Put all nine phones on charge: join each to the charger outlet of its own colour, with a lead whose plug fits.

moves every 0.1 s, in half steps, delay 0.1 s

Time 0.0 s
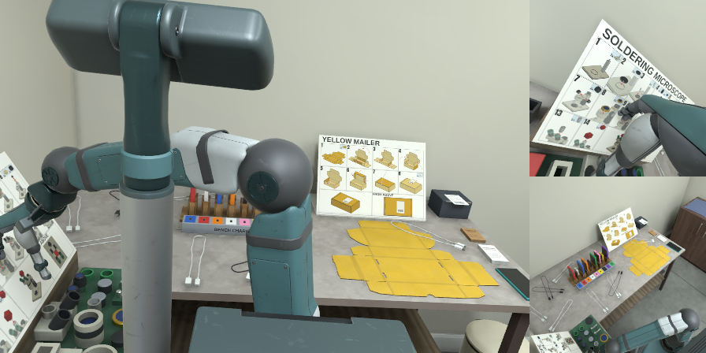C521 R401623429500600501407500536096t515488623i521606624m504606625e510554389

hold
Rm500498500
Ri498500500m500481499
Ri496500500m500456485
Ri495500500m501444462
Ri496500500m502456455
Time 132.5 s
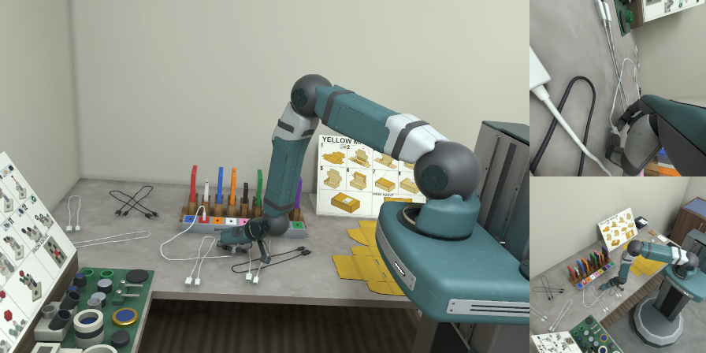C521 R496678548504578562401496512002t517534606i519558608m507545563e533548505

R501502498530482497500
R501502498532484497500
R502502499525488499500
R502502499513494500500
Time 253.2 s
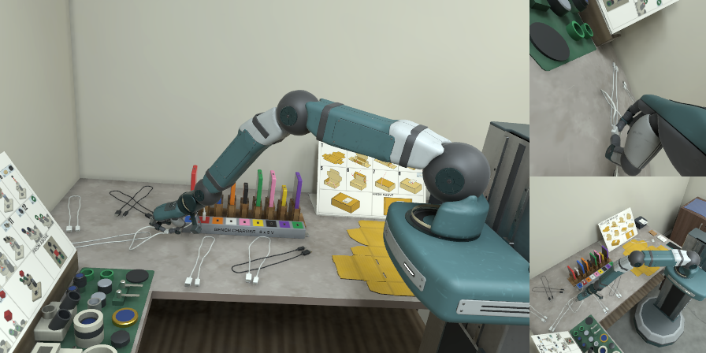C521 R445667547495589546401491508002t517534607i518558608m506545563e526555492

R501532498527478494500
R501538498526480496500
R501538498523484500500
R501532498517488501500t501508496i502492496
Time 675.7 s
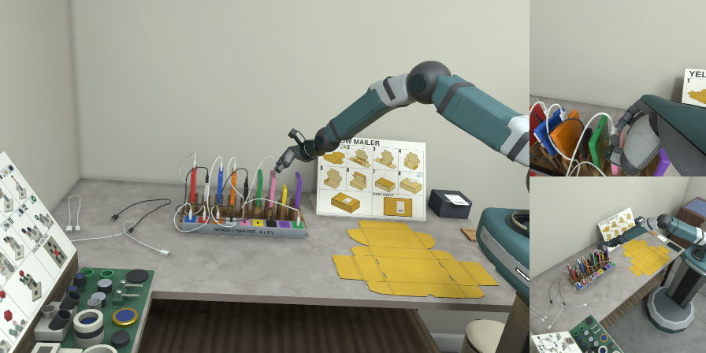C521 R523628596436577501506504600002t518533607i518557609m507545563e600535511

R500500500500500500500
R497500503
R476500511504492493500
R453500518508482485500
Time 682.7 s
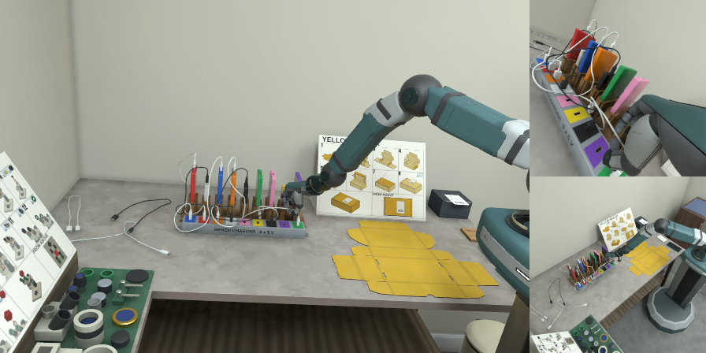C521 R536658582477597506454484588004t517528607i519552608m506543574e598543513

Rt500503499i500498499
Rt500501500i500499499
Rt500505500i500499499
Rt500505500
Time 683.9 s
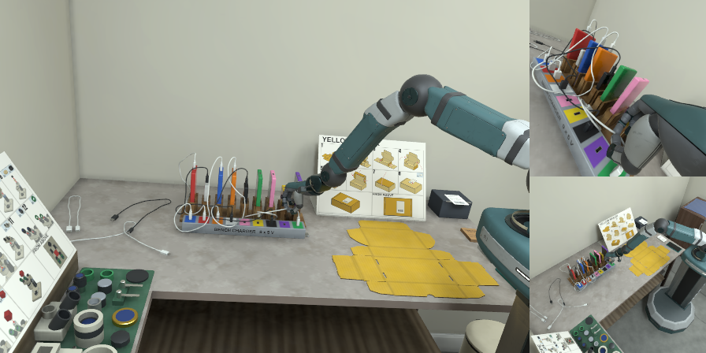C521 R536658582477597506454484588000t517537607i521548607m506544574e598543513

R500498500m500500497
R497476497m500500497
R493444492500498500500m500500497
R489424491m500500497
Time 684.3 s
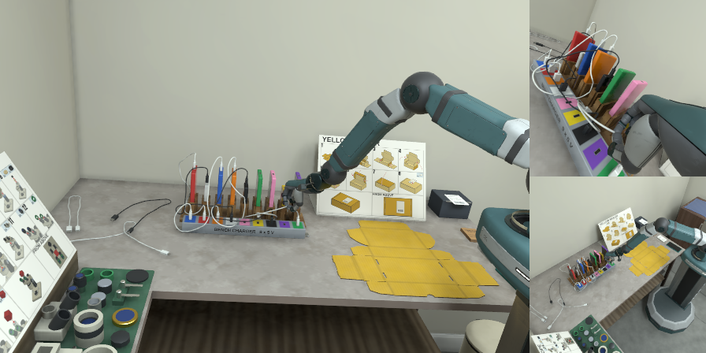C521 R535655582477597505454485588000t517539605i520547607m506544570e598541513

R483416492500498500500t503514492m500500497
R476414497497498497500m500500497
R473426502494498495500i503488490m500500497
R469428507493498496500m500500497
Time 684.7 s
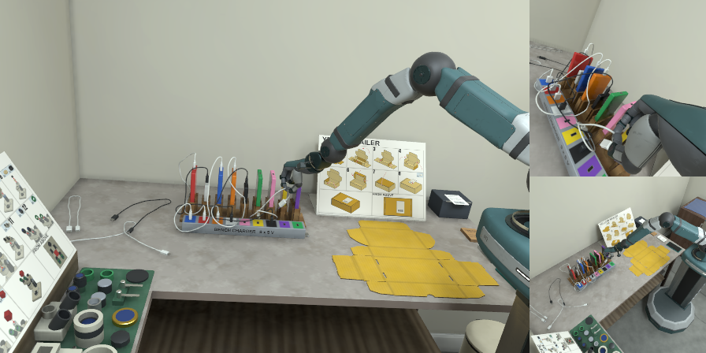C521 R531638580478597503452486587000t516538606i520547607m506544566e600530508

R466428506493498496500
R466428504493498496500m500501498
R466428504494498495500
R471428502495498497500
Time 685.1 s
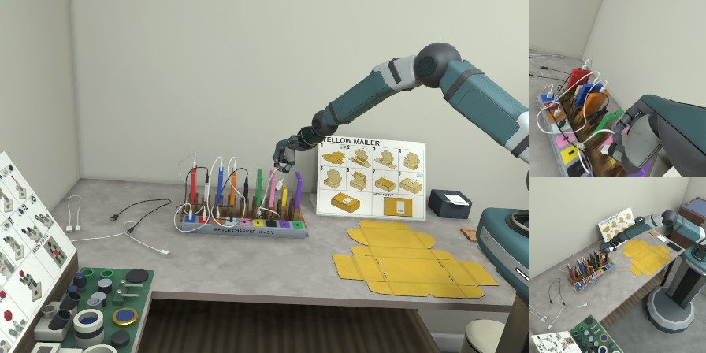C521 R524622582481598498451492587000t516539606i520547607m506544563e600525505

R477426500498498499500
R486426496499498498500
R498428486499496498500
R516444470501496498500
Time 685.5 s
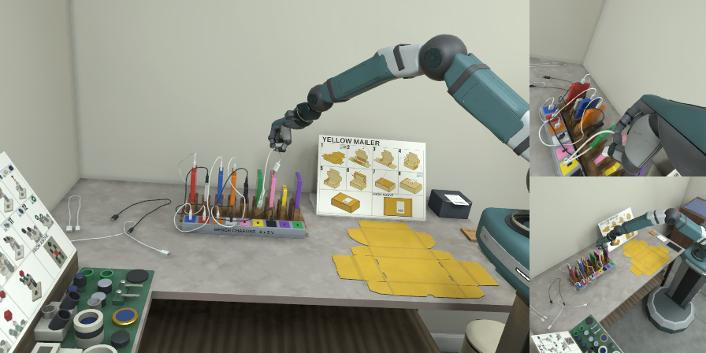C521 R521606581483598496449495586000t516539606i520547607m506545563e601520502

R536468454503494495500
R548486444503492495500
R551494441503492495500
R554498442503492495500
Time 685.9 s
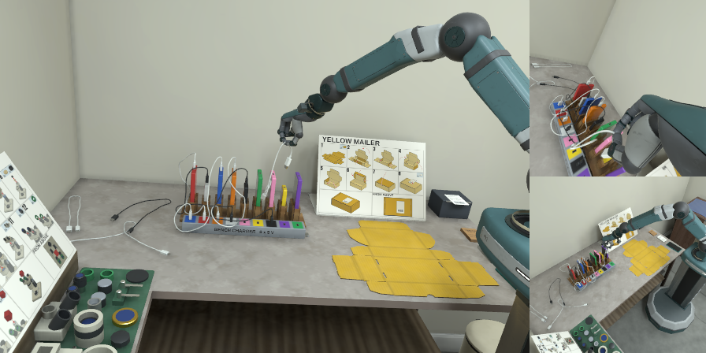C521 R529599571486599497445494583000t516539606i520547607m506545563e607508495

R554498442503492495500
R555506446502494493500
R556514450502494493500
R556524456503496495500
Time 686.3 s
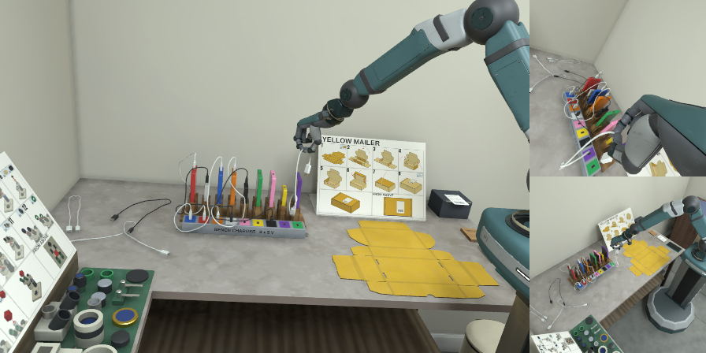C521 R541600559489599499440494580000t516539606i520547607m506545563e614498487

R557532460503496495500
R555536461503496495500
R555538461503496495500
R556538463503496495500
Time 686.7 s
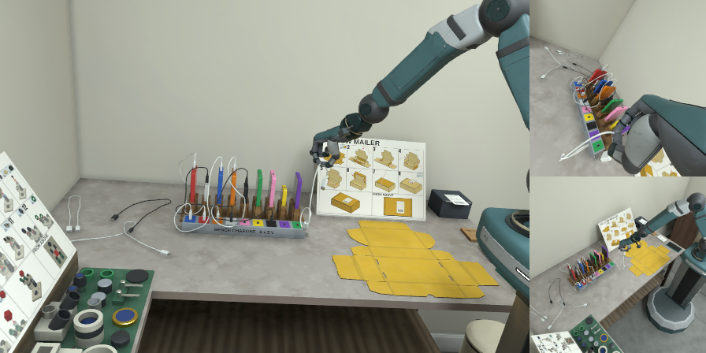C521 R553607550493600502438494578000t516539606i520547607m506545563e619494483

R556536463503496495500
R550532464501498496500
R541528469501498496500
R524516482
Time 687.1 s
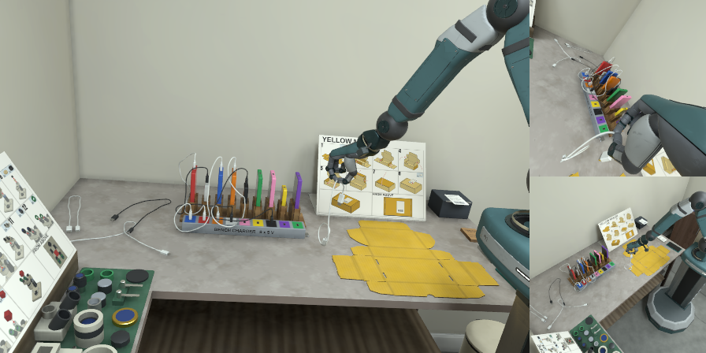C521 R565615542496600504436494577000t516539606i520547607m506545563e621492481

R509506495
hold
R500500500
hold
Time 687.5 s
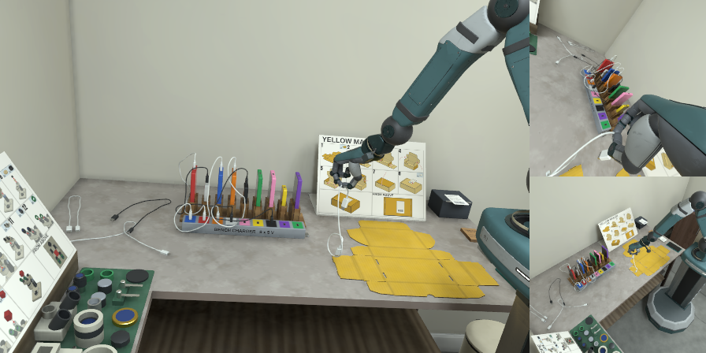C521 R567616540497600504435495576000t516539606i520547607m506545563e622492481

hold
hold
hold
hold
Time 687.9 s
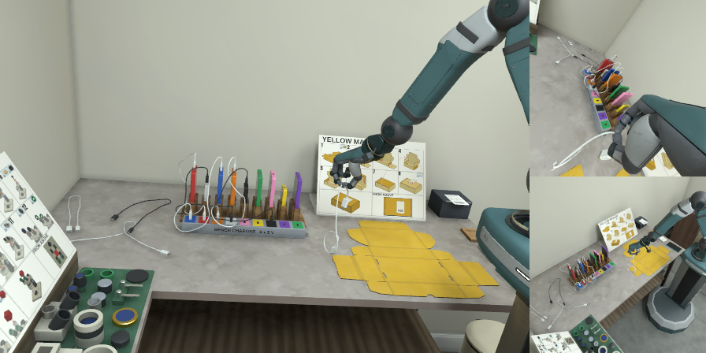C521 R567616540497600504435495576000t516539606i520547607m506545563e622492481

hold
hold
hold
hold
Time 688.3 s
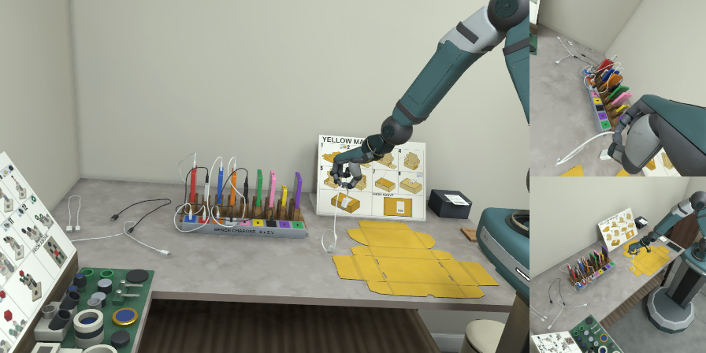C521 R567616540497600504435495576000t516539606i520547607m506545563e622492481

hold
hold
hold
hold
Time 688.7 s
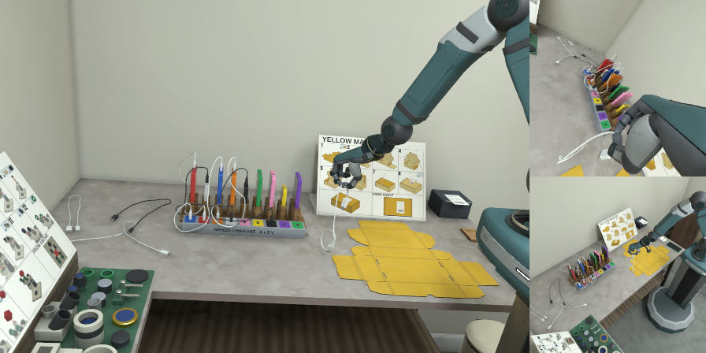C521 R567616540497600504435495576000t516539606i520547607m506545563e622492481

hold
hold
hold
R463504509500494500500
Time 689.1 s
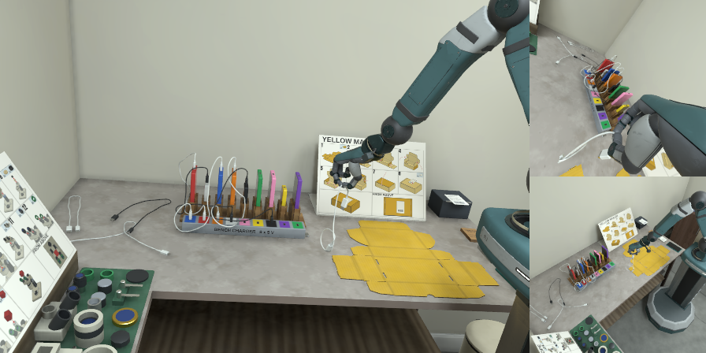C521 R567616540497600504435495576000t516539606i520547607m506545563e622492481

R426510518500490500500
R411514518500488500500
R410512514500488500500
R413510509501490502500
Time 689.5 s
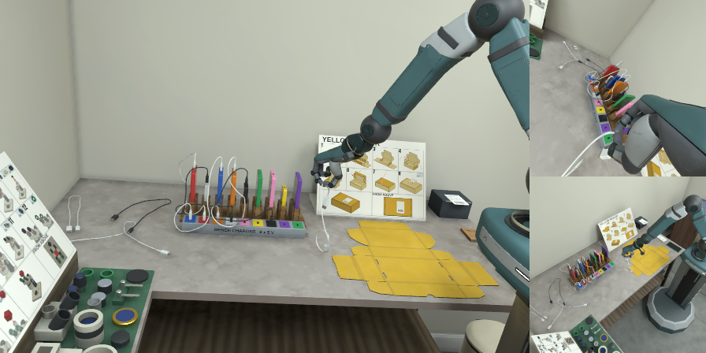C521 R552619544497600504430495571000t516539606i520547607m506545563e615497485

R412510505501490502500t503514492
R409512504501488502500
R409512502500488500500
R410510497500490500500
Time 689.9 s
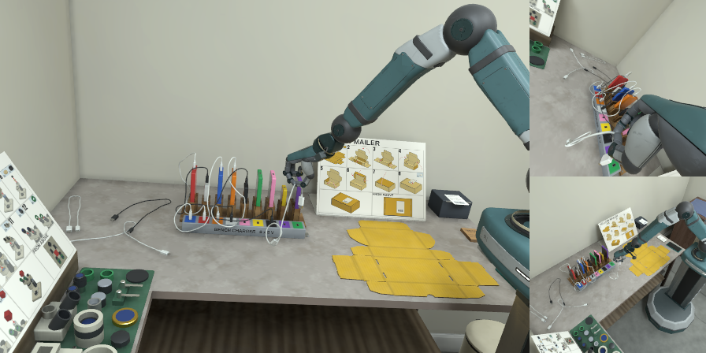C521 R533621545497600503424495565000t516539606i520547607m506545563e605504488

R413512494501490502500
R421522492502490501500
R433536493502488499500
R474556497506490498500
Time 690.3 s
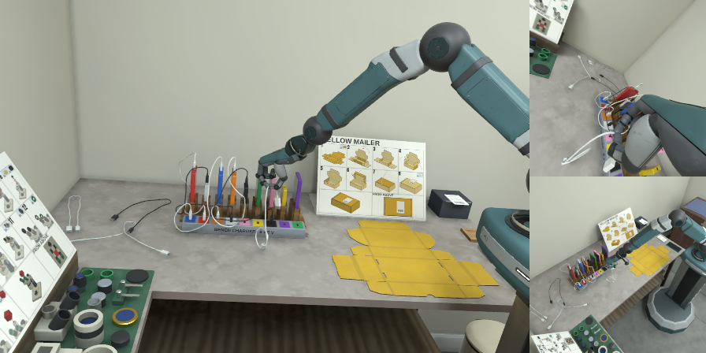C521 R515625545497600503419495559000t516539606i520547607m506545563e596514490

R516572499508492498500
R546572501507494496500
R557566502509494495500
R563560502511492495500
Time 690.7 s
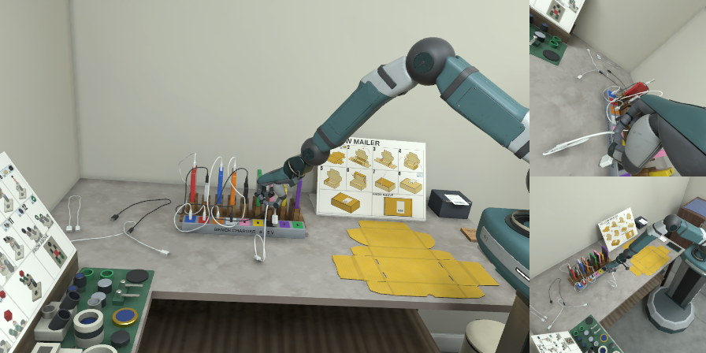C521 R519640545500600508416495554000t516539606i520547607m506545563e591522493

R570558502513492494500
R571556500513492494500
R570556498512492492500
R562560492512490492500
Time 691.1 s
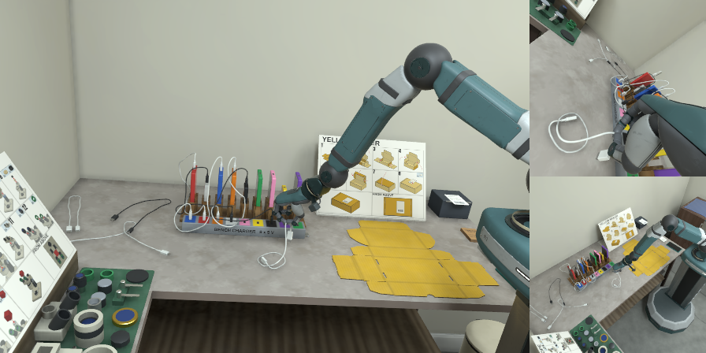C521 R534653545503598518412494548000t516539606i520547607m506545563e592525497

R550566485510488493500
R524570474507488496500
R498570465504488499500
R487560464502490499500t502508496i501496495m500500502
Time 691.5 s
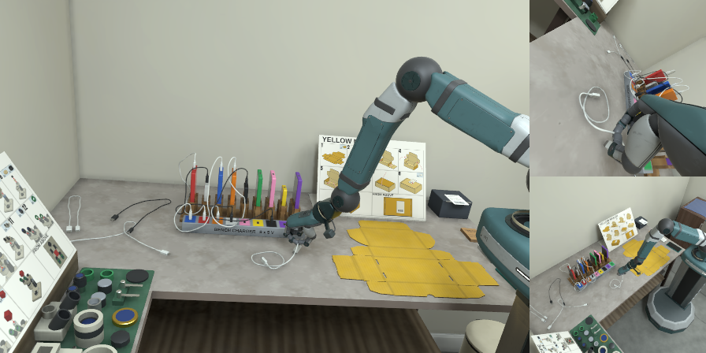C521 R542667541505597525408495540000t516539606i520547607m506545563e590533500

R487544470502492499500t501496500i499511500m500499507
R493524483t501488501i497521501m500499506
R498504492t500486500i496523501m500499508
R498476499t500485502m500500506
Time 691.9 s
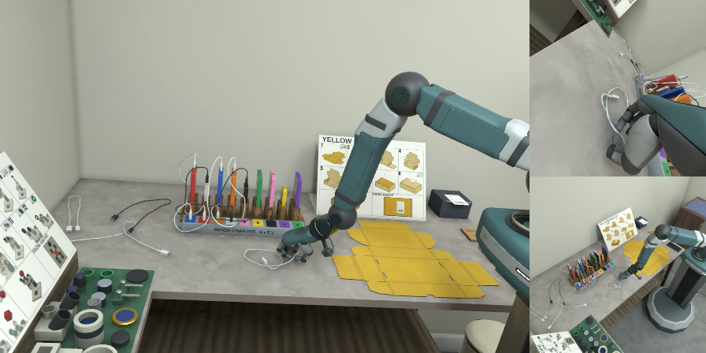C521 R540676536504596526407495535004t517533606i518561607m506544569e586541500

R498454501t500493501i499506500
R499452511494510502500
R500458523487520504500
R500464527485522506500i500499500
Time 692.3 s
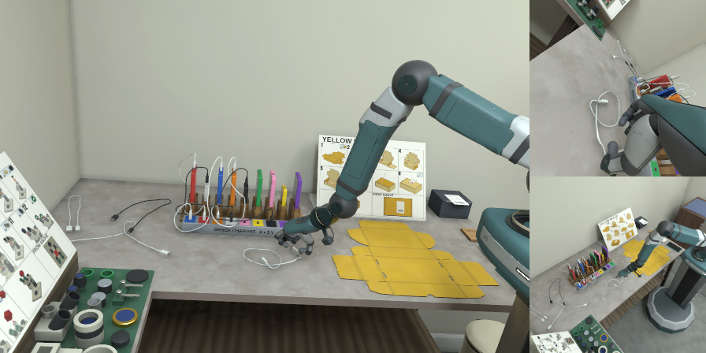C521 R539667538504597523408495540019t517523607i517571607m506544574e588534499

R498464530486524508500t500501499
R501466531486526508500
R503470532486526508500
R504472534486528510500
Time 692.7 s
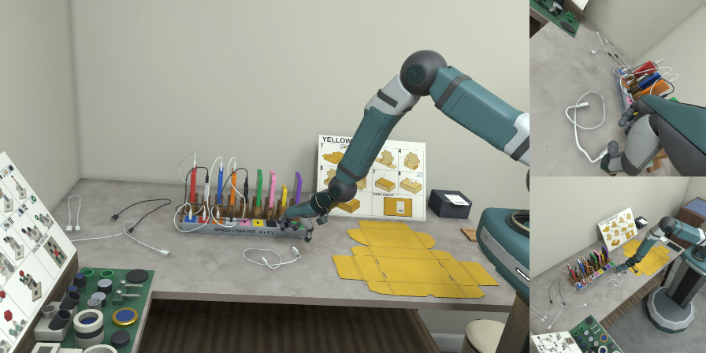C521 R539659543501599511418495557018t517524606i517570607m506544574e592529499

R503474532486526510500
R504486520492516507500
hold
hold
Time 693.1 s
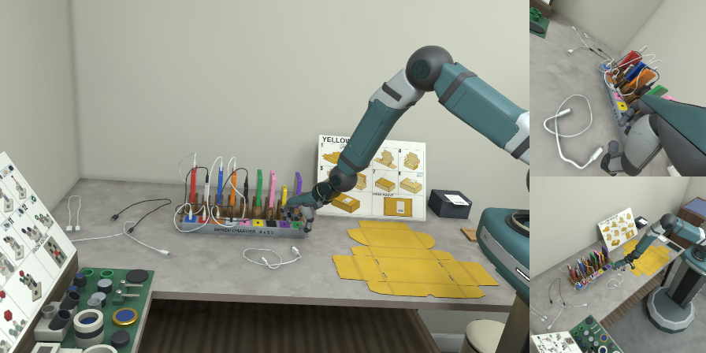C521 R540655548496600503428495569018t517524606i517570607m506544574e595526501

hold
R488504493507488496500t500501500i500499500
R475510485515476494500t500506499i501494498m500500498
R469514480519472492500t500502500i500498500m500499500
R469514480519472492500t500507498i501493498m500500498
